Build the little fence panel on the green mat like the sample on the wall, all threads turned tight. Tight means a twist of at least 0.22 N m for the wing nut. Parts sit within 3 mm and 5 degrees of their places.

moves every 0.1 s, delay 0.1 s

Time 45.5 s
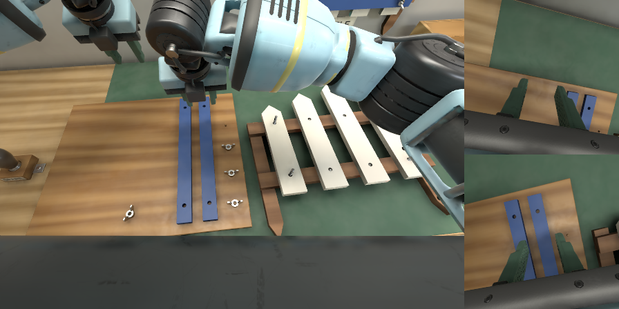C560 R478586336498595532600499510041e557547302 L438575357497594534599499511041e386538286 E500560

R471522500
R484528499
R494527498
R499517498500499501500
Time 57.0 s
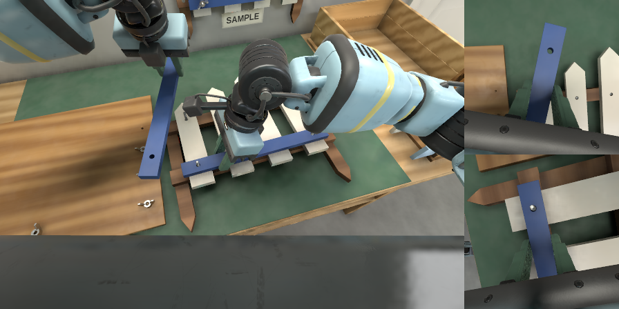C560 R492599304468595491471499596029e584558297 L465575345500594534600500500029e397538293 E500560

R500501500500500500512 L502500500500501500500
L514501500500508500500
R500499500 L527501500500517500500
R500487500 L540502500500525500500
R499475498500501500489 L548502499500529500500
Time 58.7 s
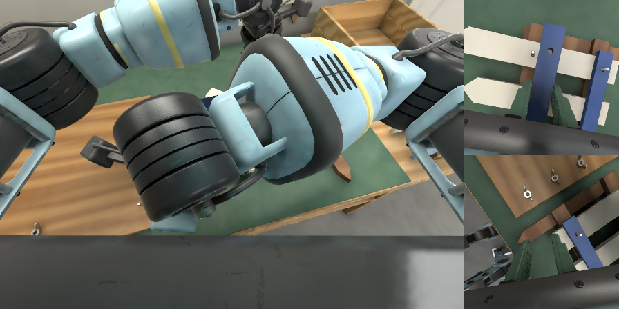C560 R475584280476595522506479598030e557545302 L523587344533594511530501405029e437545302 E500560

hold
hold
L498502505
L496505511
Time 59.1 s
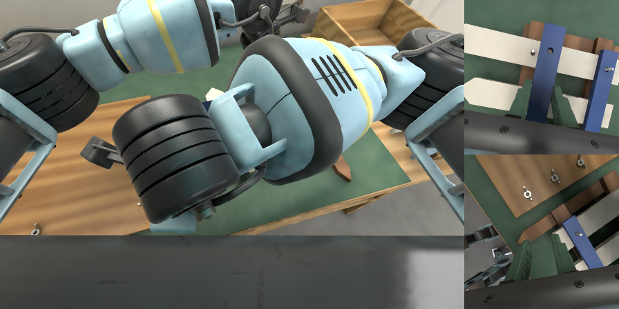C560 R476584280476595522506479598030e557545302 L523588344533594511530501405029e437546302 E500560

L495506513
L496505511
L497504507
L499504503500499501500
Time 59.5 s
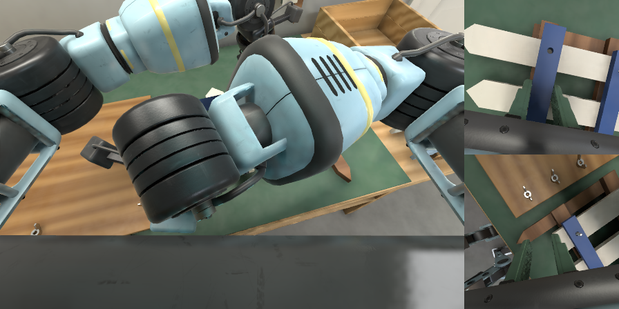C560 R476584280476595522506479598030e557545302 L521591349533594511530501405029e438547301 E500560

L500505501
L500505500
L500506500
L500507500
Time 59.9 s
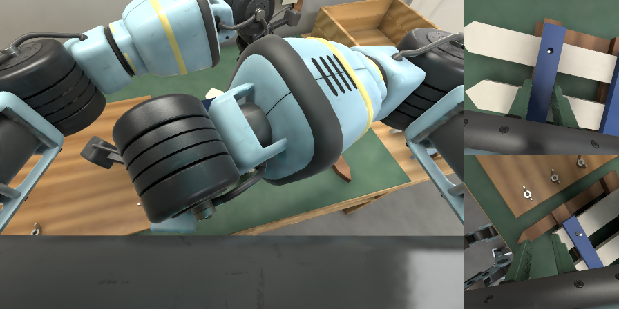C560 R476584280476595522506479598030e557545302 L521593349532594511531501405029e439548301 E500560

hold
hold
hold
L500509500
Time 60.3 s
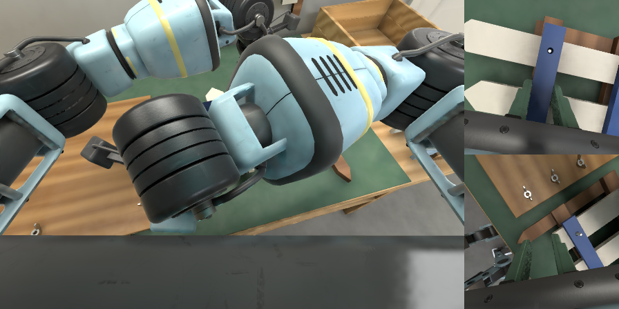C560 R476584280476595522506479598030e557545302 L521594349532594512531501405029e439549301 E500560

L500516500
L500513499
L500504500
hold
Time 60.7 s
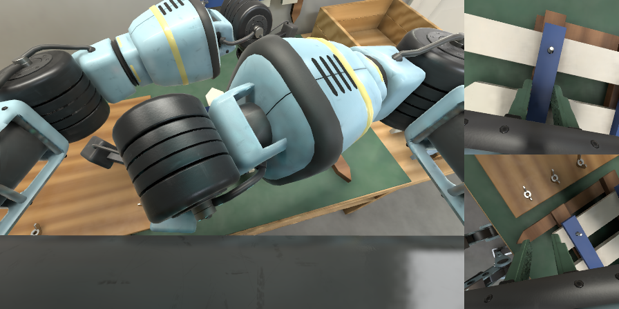C560 R476584280476595522506479598030e557545302 L521599349533594512531501405029e439551301 E500560

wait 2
L500500500499500500512
hold
L500500500500500500500
hold
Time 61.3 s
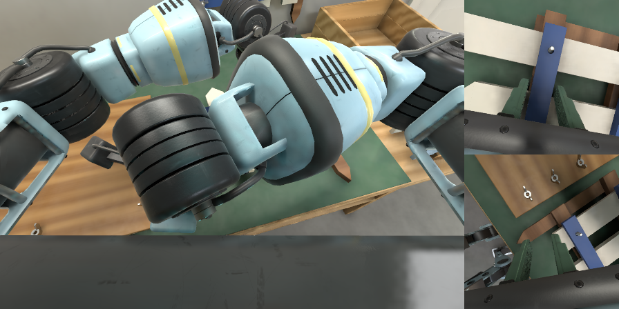C560 R476584280476595522506479598030e557545302 L521599349533594511531500405041e439551301 E500560

R500500502 L500498500
R500500509 L500486500
R500500517 L497473499500501501489
R500500525499500500500 L482470496502502503500
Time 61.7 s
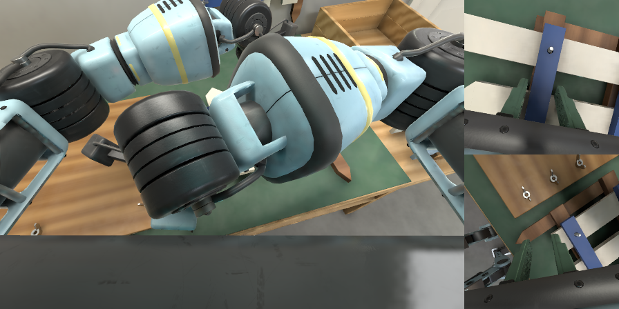C560 R476584282476595522506479598030e558545302 L521597349533594511531500405041e439550301 E500560

R499501528 L465477493505504505500
R499501526 L452486490506506507500
R499500520 L446493488506506508500
R500499510 L445495488506506508500
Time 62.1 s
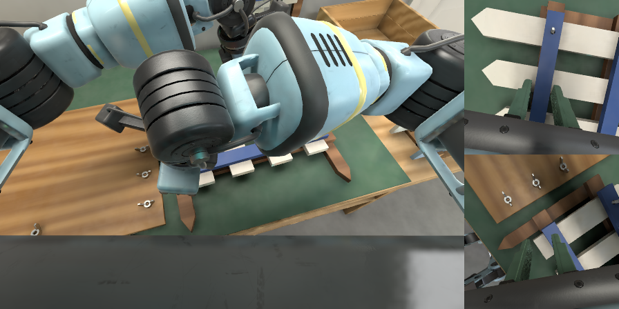C560 R475585293477595521506480598030e562545302 L508587346527595515525508404030e427544301 E500560

R500500503 L445496488506507509500e453490489
L444496488506507509500e454489486
R500500500 L444495488506507509500
L444495488506507509500
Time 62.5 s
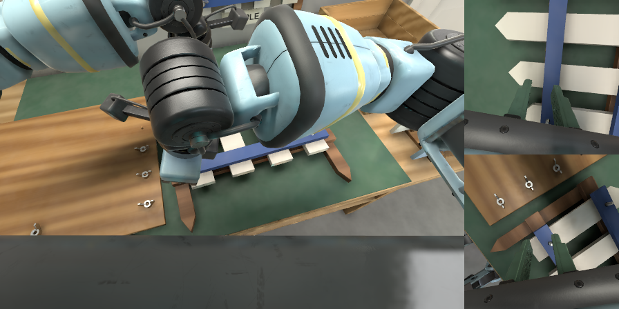C560 R475585295476595521506480598030e562545302 L485584341517596523514520403030e406540297 E500560

L447496488506506508500
L455496490506505507500
L466497492504504506500
L481498496
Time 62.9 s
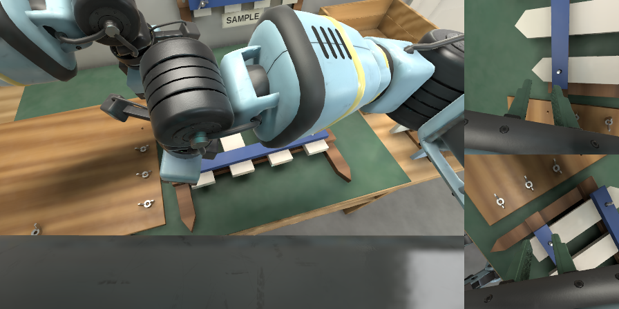C560 R475585295476595521506480598030e562545302 L463583336508595531503531405030e389538288 E500560

L494499499500501501500
L500500500
hold
B500500501
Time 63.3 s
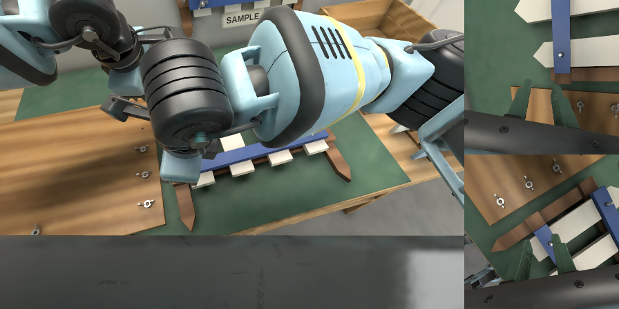C560 R475585295476595521506480598030e562545302 L458582335506595532500532405030e385538285 E500560

B497498510
B493494527
B489490545
B487488557
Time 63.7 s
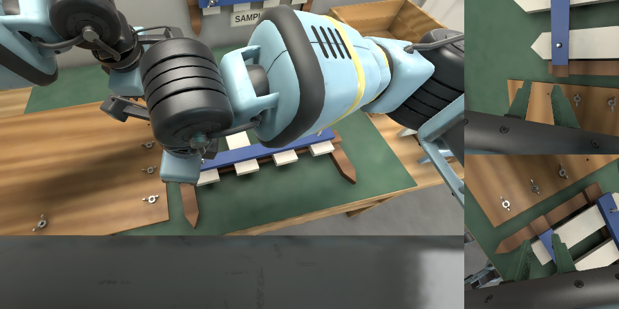C560 R475585295476595521506480598030e564545301 L458582335506595532500532405030e386538287 E500560

B486487561
B487488558
B489490547
B493494530
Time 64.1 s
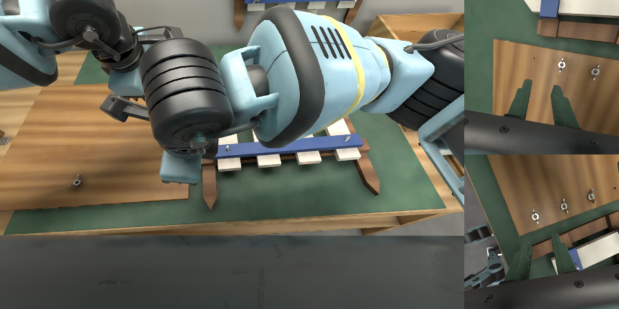C560 R475585295476595521506480598030e564545302 L458582335506595532500532405030e386538288 E500560

hold
hold
hold
hold
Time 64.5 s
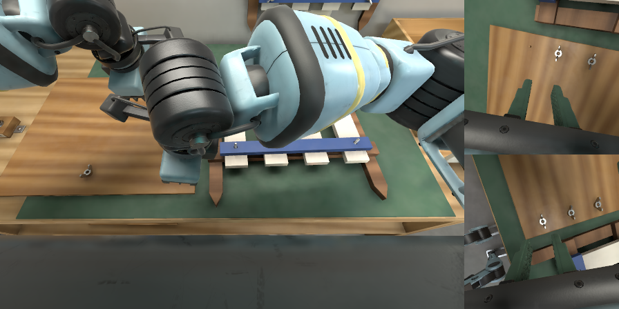C560 R475585295476595521506480598030e562545302 L458582335506595532500532405030e385538285 E500560

hold
hold
hold
R496510503496499496500 L494499509
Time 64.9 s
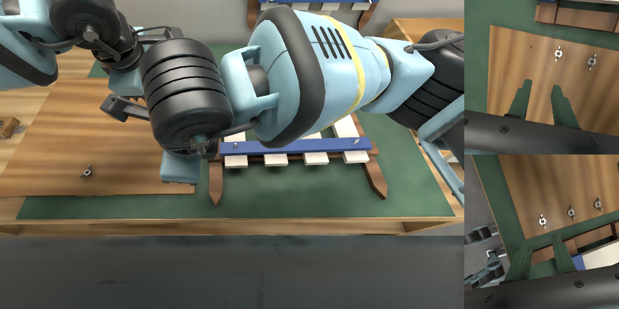C560 R475585295476595521506480598030e562545302 L458582335506595532500532405030e385538285 E500560

R493520507493499491500 L488497518
R490526509490498488500 L483496525
R489528510489498487500 L481495529
R490525509490498488500 L483496526
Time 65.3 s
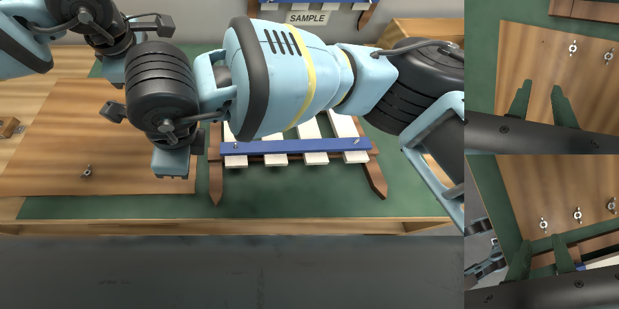C560 R472593298489599509502491600030e556547302 L452581343506595532500532405030e385538285 E500560

R492520507492498491500 L487497519
R496511504496499495500 L493498510
hold
hold
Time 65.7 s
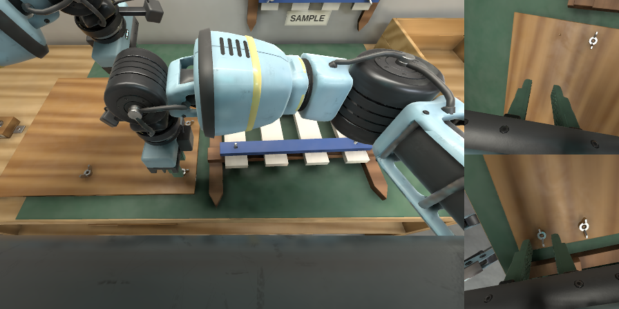C560 R470600301501600500499500600030e546550300 L448580350506595532500532405030e385538285 E500560

hold
R500509500
R500517500
R501519499
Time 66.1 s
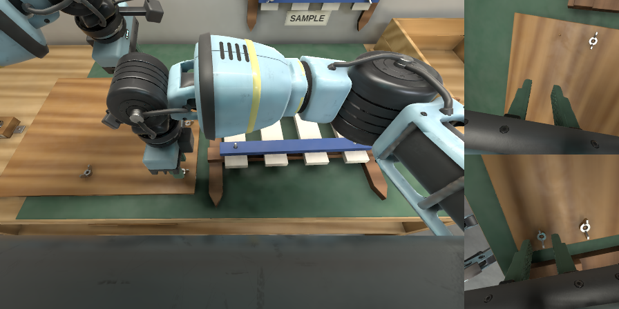C560 R470603301500600500499500600030e546550300 L448579350506595532500532405030e385538285 E500560

R501516499
R500510500
hold
hold
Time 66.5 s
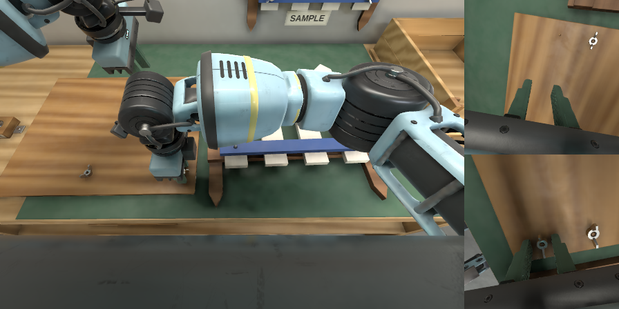C560 R470608301500600500499500600030e547554299 L448579350506595532500532405030e385538285 E500560

R500500500500500500470
hold
hold
hold
hold
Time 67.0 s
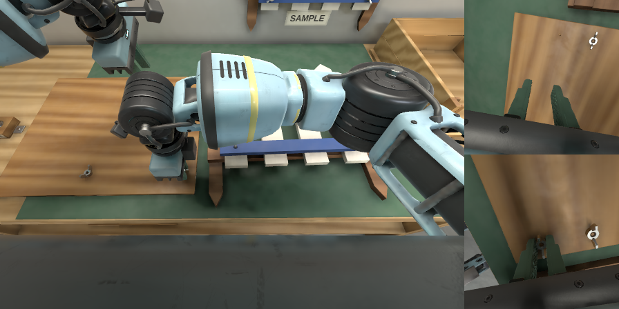C560 R470608301500600500499500600014e547554299 L448579350506595532500532405030e385538285 E500560

hold
R500487500
R501473501
R507465504500498500500
R515466508500495500500
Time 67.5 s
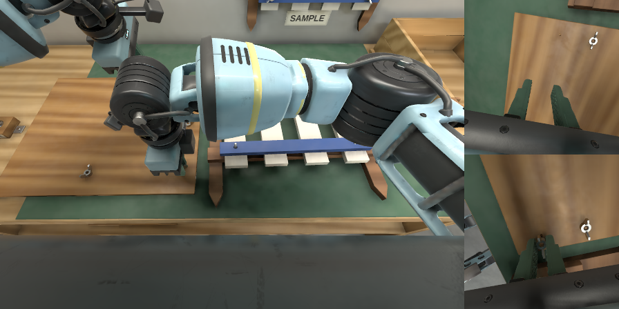C560 R470601301500600500499500600014e547551300 L448579350506595532500532405030e385538285 E500560

R528476515500490500500
R539488520500486500500 L502501499499500500500
R545495523499485500500 L512506493495500501500
R546496524499485500500 L524512485490500502500
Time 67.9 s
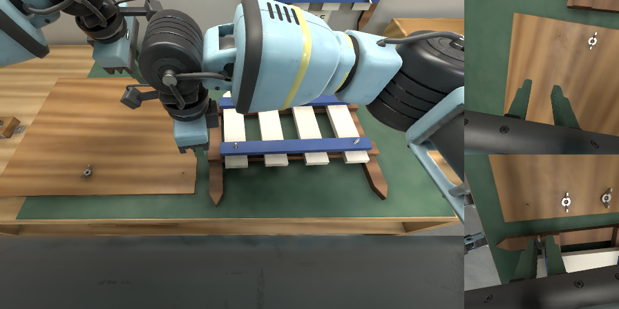C560 R483592308500600501483499599014e558545302 L448580349506595531500531405030e385538285 E500560

R547497524500484500500 L534517478486500503500
R546497523500484500500 L539521474483500504500
R545497523500484499500 L537525475484500503500
R546496524500484499500 L530529479487500503500
